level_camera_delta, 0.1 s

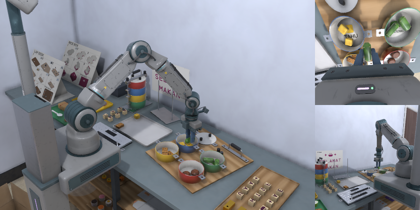R 174 972 1446, 0 100 0, 57 0 -82, 23. Base. Camera 1091, 0 47 88, 100 -1 0

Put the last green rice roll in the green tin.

R538501460500495500499 B500500500
